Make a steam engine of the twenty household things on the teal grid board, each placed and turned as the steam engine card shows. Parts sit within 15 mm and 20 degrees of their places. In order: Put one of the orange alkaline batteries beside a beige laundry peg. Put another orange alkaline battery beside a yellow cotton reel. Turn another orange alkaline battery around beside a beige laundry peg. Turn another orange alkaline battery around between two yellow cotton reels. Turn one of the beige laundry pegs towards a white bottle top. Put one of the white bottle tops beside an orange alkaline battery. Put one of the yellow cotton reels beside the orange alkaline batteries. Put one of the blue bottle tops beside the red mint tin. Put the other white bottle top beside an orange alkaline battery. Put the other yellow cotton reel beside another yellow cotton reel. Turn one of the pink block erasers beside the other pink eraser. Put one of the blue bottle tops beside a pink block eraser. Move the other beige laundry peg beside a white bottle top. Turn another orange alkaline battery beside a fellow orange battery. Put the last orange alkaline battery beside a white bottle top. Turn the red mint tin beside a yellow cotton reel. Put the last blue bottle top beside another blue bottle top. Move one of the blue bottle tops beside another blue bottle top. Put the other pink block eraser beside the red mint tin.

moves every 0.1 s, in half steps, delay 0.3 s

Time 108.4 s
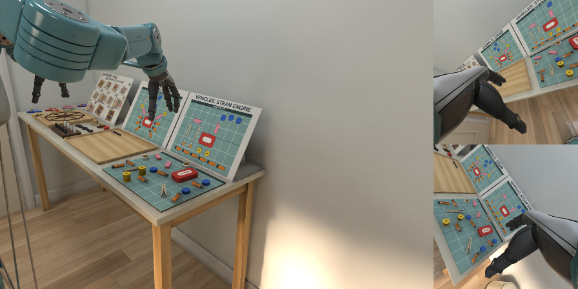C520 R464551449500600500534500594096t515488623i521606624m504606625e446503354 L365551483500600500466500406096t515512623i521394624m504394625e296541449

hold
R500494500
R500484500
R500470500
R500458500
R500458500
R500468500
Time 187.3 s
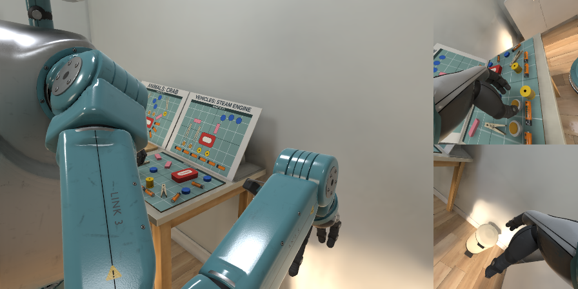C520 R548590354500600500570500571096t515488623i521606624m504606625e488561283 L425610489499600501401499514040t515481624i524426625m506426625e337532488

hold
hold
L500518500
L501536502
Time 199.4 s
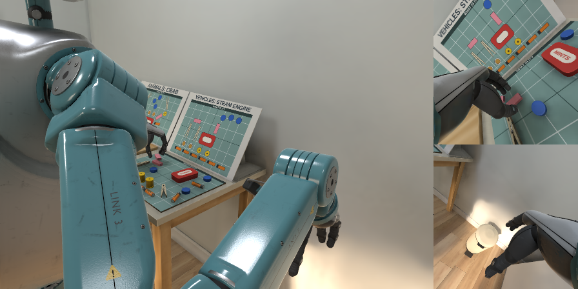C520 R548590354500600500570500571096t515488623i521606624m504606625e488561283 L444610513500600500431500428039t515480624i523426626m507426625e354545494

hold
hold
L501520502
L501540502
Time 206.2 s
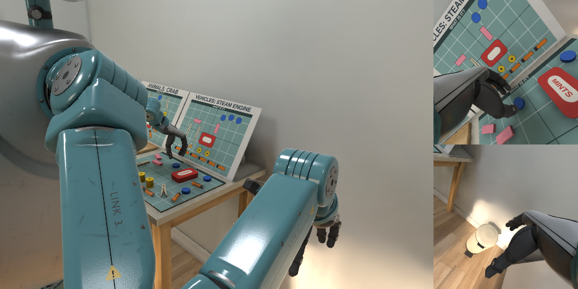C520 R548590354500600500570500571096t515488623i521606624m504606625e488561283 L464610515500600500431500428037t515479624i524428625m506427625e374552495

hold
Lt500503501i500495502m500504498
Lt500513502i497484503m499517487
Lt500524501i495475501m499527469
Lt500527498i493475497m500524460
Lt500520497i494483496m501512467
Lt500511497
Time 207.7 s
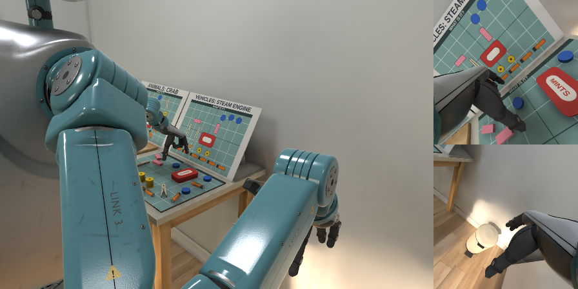C520 R548590354500600500570500571096t515488623i521606624m504606625e488561283 L464610514500600500429500429063t515507624i515400625m506457575e374552495

L490502390498540501500t501490485i501510486
L490504390498540501500t501491488i501510491
L490508390500540500500t501489494i501510497
L492512400500536500500t501490497i501506499
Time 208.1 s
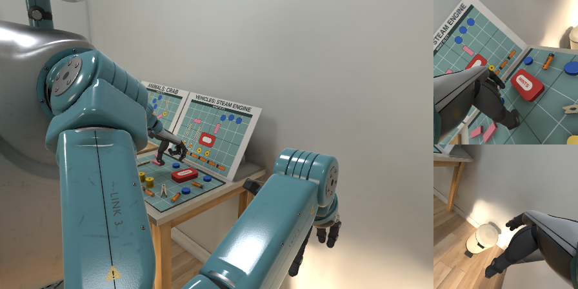C520 R548590354500600500570500571096t515488623i521606624m504606625e488561283 L463611494501600500414501449035t515489615i515420613m506457575e370552495

L494514421498530501500t501495499i501505500e509508496
L497510449498520501500t500499500
L497506477
Lt500499500i500501500
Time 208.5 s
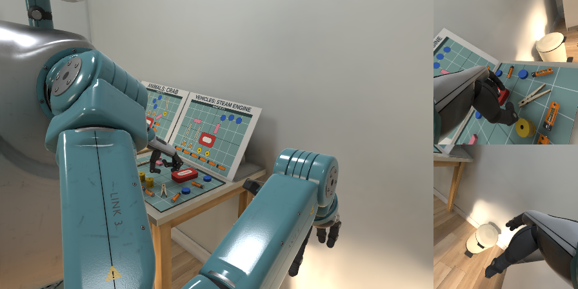C520 R548590354500600500570500571096t515488623i521606624m504606625e488561283 L461613472500600501403501474018t517477606i517430607m506457575e369555493

L501500502t500500499i500502500
Lt500496499i500505498m500500498
L501508502t500499500i500501500m500499500
L500528500t500496500i500503499m500500499
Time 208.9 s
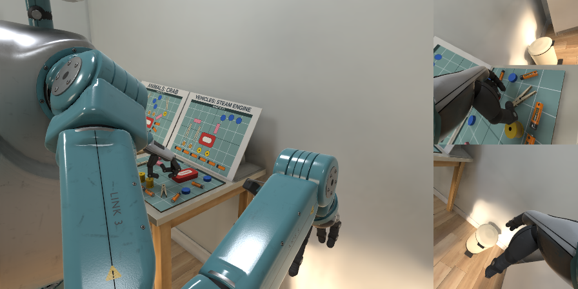C520 R548590354500600500570500571096t515488623i521606624m504606625e488561283 L460614467500600500402500480016t517476606i517432608m506457575e370556493

L500542500t501499501i500498501m500500501
L498548501
L500542500
L500530500t500501500
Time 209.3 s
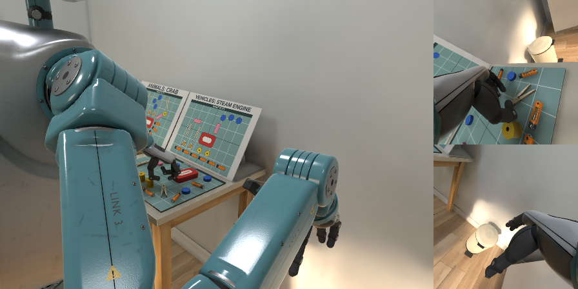C520 R548590354500600500570500571096t515488623i521606624m504606625e488561283 L460618467500600500402500480012t517473606i518435607m506457574e370557492

L500518500t500495500i500505500
L500508500
hold
L498504501i501505500
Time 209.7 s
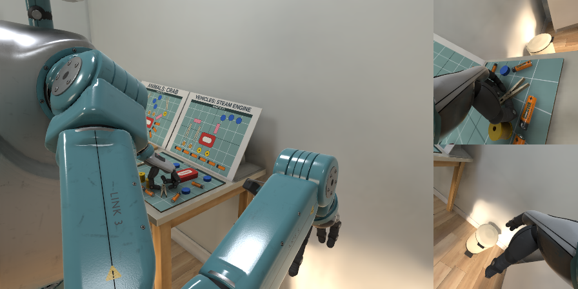C520 R548590354500600500570500571096t515488623i521606624m504606625e488561283 L460625468500600500402500480013t518473607i518433608m506457574e370561490

Li501505500
Lt500498500
Lt500497500i500505501
Lt500496500i500505500
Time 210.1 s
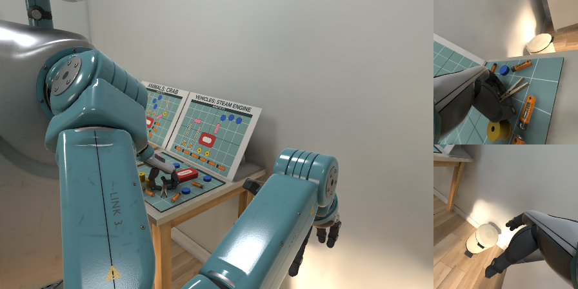C520 R548590354500600500570500571096t515488623i521606624m504606625e488561283 L461626468500600500402500480005t518469607i518439608m506457574e370561490

Lt500500499i500501499
L496500500t500498498i500502498m500500499
L497488499t501496497i501504497m500500497
L500470500t501495497
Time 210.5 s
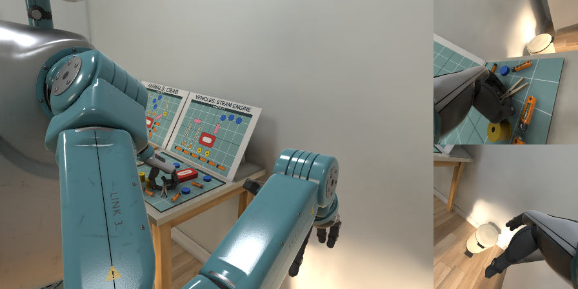C520 R548590354500600500570500571096t515488623i521606624m504606625e488561283 L461625468501600500402501480002t517467607i518442608m506457574e370561490

L501454502t501495498i501506498m500500497
L496452510500506500500t500495498m500500497
L489458526500520500500m500500497
L478472543501534502500i501506497m500500497
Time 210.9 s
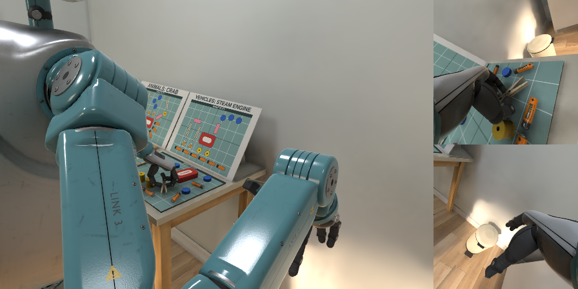C520 R548590354500600500570500571096t515488623i521606624m504606625e488561283 L460621468500600500402500480001t518466606i519442607m506457572e370560490

L469488562499544503500m500500497e472426526
L466498572498550501500e475424525
L467498574499550498500m500500497
L469498568500548500500
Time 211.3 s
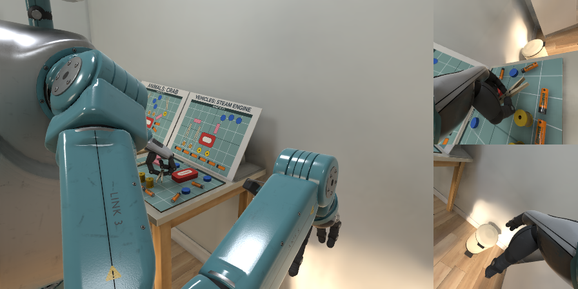C520 R548590354500600500570500571096t515488623i521606624m504606625e488561283 L457614474499600501400499498001t518466606i518442608m506457568e366551494

L469500568500548500500
L468506571498552501500m500499498
L466510572498554501500
L471512561500548500500
